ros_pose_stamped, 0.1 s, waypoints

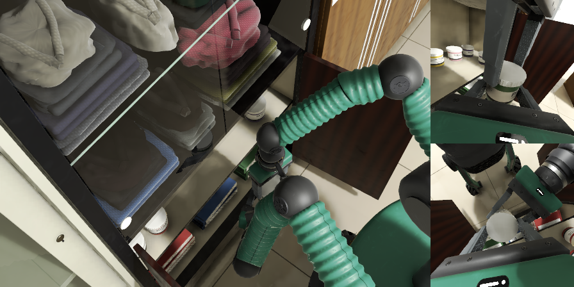R 477 -36 572, 0 0 -100, 23 97 0, 77. L 480 -42 523, 36 -88 -31, -93 -38 1, 69. Base. Camera 156 454 1858, 36 -34 -87, -78 -62 -8
right_pose: {position: {x: 0.4772, y: -0.0360, z: 0.5720}, orientation: {x: -0.115, y: -0.993, z: 0.001, w: 0.001}}
right_gripper: {position: 0.0767}
left_pose: {position: {x: 0.4796, y: -0.0416, z: 0.5233}, orientation: {x: 0.672, y: -0.450, z: 0.487, w: 0.330}}
left_gripper: {position: 0.0691}
base: {forward: 0.0000, left: 0.0000, turn_left: 0.000}

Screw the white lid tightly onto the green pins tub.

right_pose: {position: {x: 0.4767, y: -0.0366, z: 0.5691}, orientation: {x: -0.115, y: -0.993, z: -0.001, w: -0.001}}
right_gripper: {position: 0.0669}
left_pose: {position: {x: 0.4789, y: -0.0418, z: 0.5237}, orientation: {x: 0.672, y: -0.450, z: 0.487, w: 0.330}}
left_gripper: {position: 0.0592}
